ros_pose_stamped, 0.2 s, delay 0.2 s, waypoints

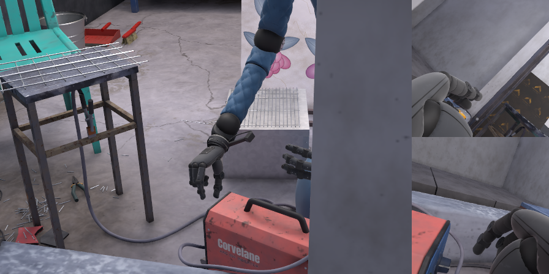R 550 -150 228, 26 44 -86, 91 18 37, 26, tips 17 17 123, 26 76 125, 6 44 75, -13 40 67. L 420 109 439, 16 -99 5, -96 -17 -24, 96, tips 17 13 122, 29 -106 124, 6 -107 125, -18 -107 121. Camera 1172 1033 1088, -42 -79 -46, -87 49 -5
right_pose: {position: {x: 0.5500, y: -0.1503, z: 0.2283}, orientation: {x: -0.585, y: -0.766, z: -0.264, w: 0.030}}
right_gripper: {position: 0.0263}
right_thumb: {thumb_x: 0.0167, thumb_y: 0.0169, thumb_z: 0.1234}
right_index: {index_x: 0.0261, index_y: 0.0755, index_z: 0.1247}
right_middle: {middle_x: 0.0056, middle_y: 0.0438, middle_z: 0.0750}
right_ring: {ring_x: -0.0131, ring_y: 0.0401, ring_z: 0.0667}
left_pose: {position: {x: 0.4204, y: 0.1087, z: 0.4386}, orientation: {x: 0.470, y: -0.507, z: 0.603, w: 0.399}}
left_gripper: {position: 0.0960}
left_thumb: {thumb_x: 0.0168, thumb_y: 0.0126, thumb_z: 0.1220}
left_index: {index_x: 0.0291, index_y: -0.1059, index_z: 0.1235}
left_middle: {middle_x: 0.0056, middle_y: -0.1069, middle_z: 0.1246}
left_ring: {ring_x: -0.0180, ring_y: -0.1070, ring_z: 0.1210}

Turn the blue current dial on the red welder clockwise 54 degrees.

right_pose: {position: {x: 0.5654, y: -0.1146, z: 0.2001}, orientation: {x: -0.584, y: -0.766, z: -0.267, w: 0.032}}
right_gripper: {position: 0.0178}
right_thumb: {thumb_x: 0.0167, thumb_y: 0.0193, thumb_z: 0.1234}
right_index: {index_x: 0.0261, index_y: 0.0734, index_z: 0.1247}
right_middle: {middle_x: 0.0056, middle_y: 0.0438, middle_z: 0.0758}
right_ring: {ring_x: -0.0131, ring_y: 0.0411, ring_z: 0.0667}
left_pose: {position: {x: 0.4212, y: 0.1085, z: 0.4380}, orientation: {x: 0.469, y: -0.507, z: 0.603, w: 0.399}}
